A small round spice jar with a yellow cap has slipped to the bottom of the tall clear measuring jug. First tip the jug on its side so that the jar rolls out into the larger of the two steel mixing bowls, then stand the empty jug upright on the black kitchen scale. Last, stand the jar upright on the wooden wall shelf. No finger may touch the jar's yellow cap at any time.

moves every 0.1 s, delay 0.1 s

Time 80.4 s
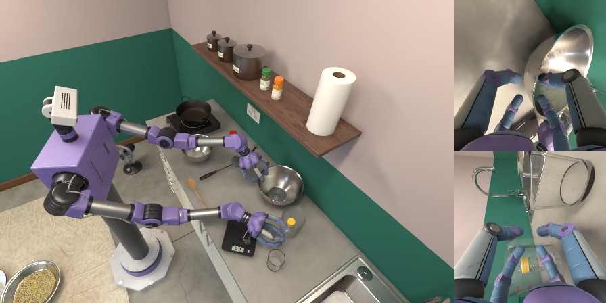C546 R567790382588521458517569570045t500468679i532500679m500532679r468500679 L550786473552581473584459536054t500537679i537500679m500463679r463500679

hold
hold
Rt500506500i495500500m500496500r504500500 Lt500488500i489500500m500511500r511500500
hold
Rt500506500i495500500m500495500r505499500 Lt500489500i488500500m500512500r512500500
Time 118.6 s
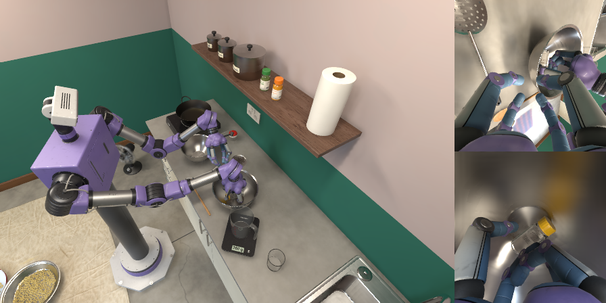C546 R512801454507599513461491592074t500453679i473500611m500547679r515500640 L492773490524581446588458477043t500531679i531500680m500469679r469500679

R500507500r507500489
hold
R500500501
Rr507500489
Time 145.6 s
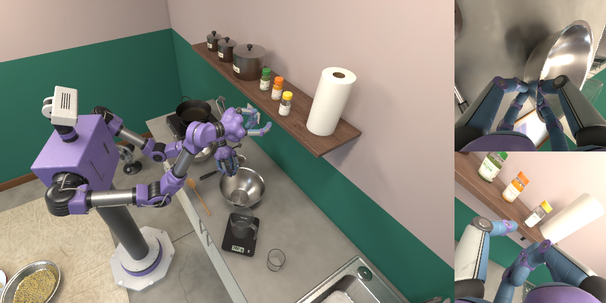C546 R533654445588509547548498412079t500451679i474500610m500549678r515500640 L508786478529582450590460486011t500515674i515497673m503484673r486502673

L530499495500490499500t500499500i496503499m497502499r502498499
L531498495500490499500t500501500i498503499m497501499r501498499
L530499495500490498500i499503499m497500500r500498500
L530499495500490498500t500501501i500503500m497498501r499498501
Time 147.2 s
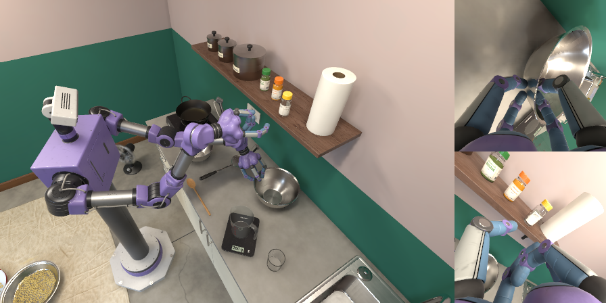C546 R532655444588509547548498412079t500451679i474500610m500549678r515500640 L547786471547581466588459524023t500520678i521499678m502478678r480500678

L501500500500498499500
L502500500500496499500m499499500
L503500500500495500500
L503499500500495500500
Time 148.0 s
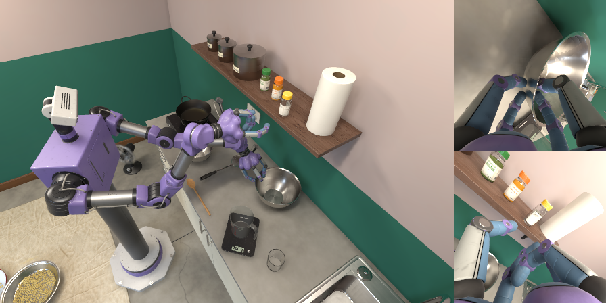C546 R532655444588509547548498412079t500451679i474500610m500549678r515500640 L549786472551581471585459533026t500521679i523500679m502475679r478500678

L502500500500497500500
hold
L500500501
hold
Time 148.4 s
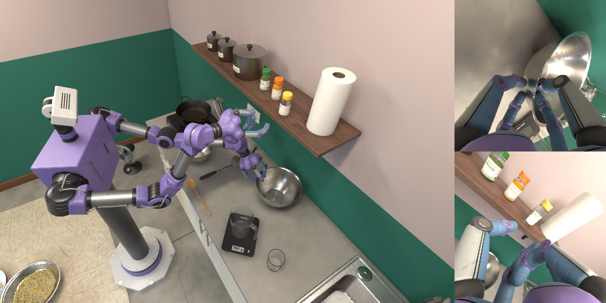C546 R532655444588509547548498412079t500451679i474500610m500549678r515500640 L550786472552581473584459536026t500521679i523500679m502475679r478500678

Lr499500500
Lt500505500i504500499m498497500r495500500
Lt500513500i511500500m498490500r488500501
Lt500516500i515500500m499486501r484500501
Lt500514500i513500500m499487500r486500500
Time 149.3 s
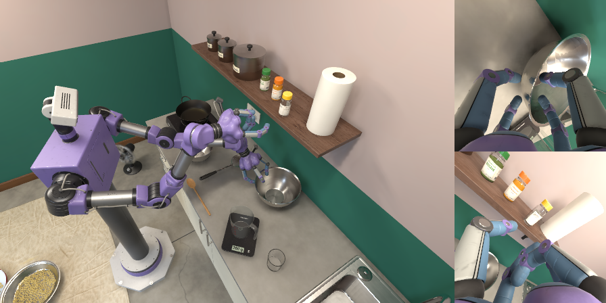C546 R532655444588509547548498412079t500451679i474500610m500549678r515500640 L550786472552581473584459536060t500540679i539500679m500460679r460500679

Lm500502500
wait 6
L500498500
L498491501
L496484502
L495478503
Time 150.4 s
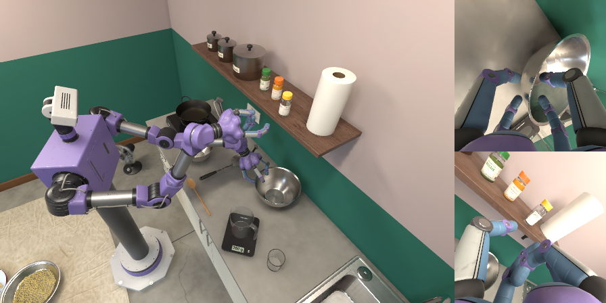C546 R532655444588509547548498412079t500451679i474500610m500549678r515500640 L549784472552581473584459536060t500540679i539500679m500460679r460500679

L495475503
L494473504
L492471505
L490466507
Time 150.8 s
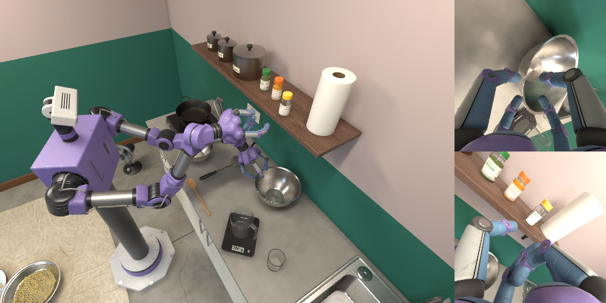C546 R532655444588509548548498412079t500451679i474500610m500549678r515500640 L547774473552581473583458536060t500540679i539500679m500460679r460500679

L486462508
L483460509
L482461510
L484466509
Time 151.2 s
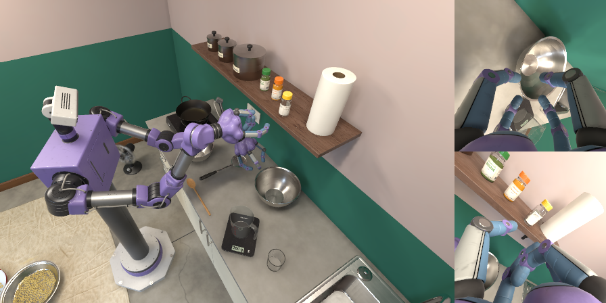C546 R532655444587509548548498412079t500451679i474500610m500549678r515500640 L540756477552581473583458536060t500540679i539500679m500460679r460500679

L486472508
L488478505
L491483504
L495491502
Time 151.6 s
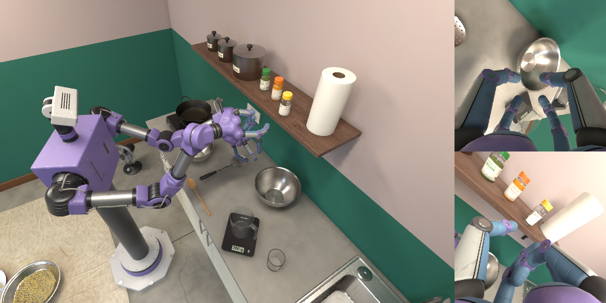C546 R532655444587509548548498412079t500451679i474500610m500549678r515500640 L535746480552581473583458536060t500540679i539500679m500460679r460500679

L499497501500500500500
hold
hold
hold
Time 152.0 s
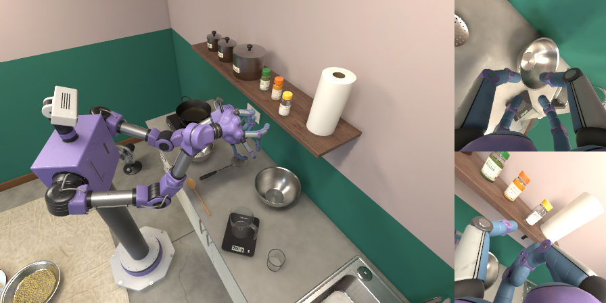C546 R532655444588509547548498412079t500451679i474500610m500549678r515500640 L534744481552581473583458536060t500540679i539500679m500460679r460500679

hold
hold
hold
hold
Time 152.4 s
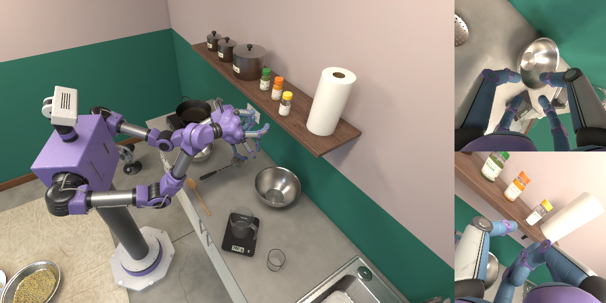C546 R532655444588509547548498412079t500451679i474500610m500549678r515500640 L534744481552581473583458536060t500540679i539500679m500460679r460500679

hold
hold
hold
hold
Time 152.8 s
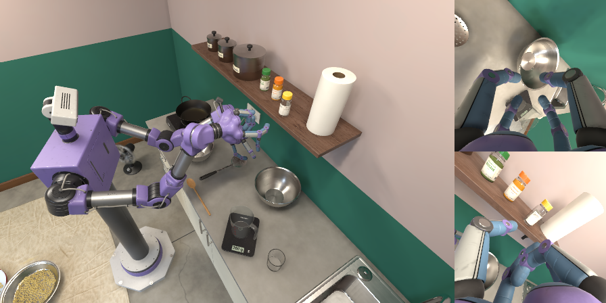C546 R532655444588509547548498412079t500451679i474500610m500549678r515500640 L534744481552581473583458536060t500540679i539500679m500460679r460500679

done
